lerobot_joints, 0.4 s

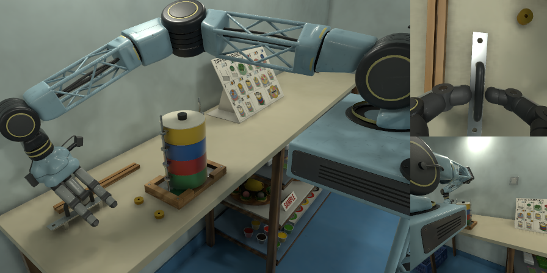R joints -9 80 66 74 -74 87 -105, 668 453 58, -4 -29 -96, -100 -3 5, 17, tips 0 -22 158, 30 125 157, 0 19 160, -30 119 162. Torso joints 557. Base. Camera -72 759 592, 59 -67 -45, -76 -64 -4
{"j1.pos": -8.8, "j2.pos": 79.9, "j3.pos": 65.7, "j4.pos": 73.8, "j5.pos": -73.8, "j6.pos": 87.0, "j7.pos": -104.8, "grip.pos": 11, "thumb_x.pos": 0.0, "thumb_y.pos": -21.5, "thumb_z.pos": 158.0, "index_x.pos": 30.3, "index_y.pos": 124.9, "index_z.pos": 156.8, "middle_x.pos": 0.0, "middle_y.pos": 18.8, "middle_z.pos": 160.2, "ring_x.pos": -30.3, "ring_y.pos": 118.8, "ring_z.pos": 162.1, "t1.pos": 557.4, "forward.pos": 0.0, "left.pos": 0.0, "turn_left.pos": 0.0}

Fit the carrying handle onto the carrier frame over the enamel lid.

{"j1.pos": -8.7, "j2.pos": 79.8, "j3.pos": 65.7, "j4.pos": 73.8, "j5.pos": -73.8, "j6.pos": 87.0, "j7.pos": -104.8, "grip.pos": 3, "thumb_x.pos": 0.0, "thumb_y.pos": -15.8, "thumb_z.pos": 158.2, "index_x.pos": 30.3, "index_y.pos": 125.1, "index_z.pos": 157.1, "middle_x.pos": 0.0, "middle_y.pos": 12.6, "middle_z.pos": 160.3, "ring_x.pos": -30.3, "ring_y.pos": 124.3, "ring_z.pos": 156.7, "t1.pos": 557.4, "forward.pos": 0.0, "left.pos": 0.0, "turn_left.pos": 0.0}
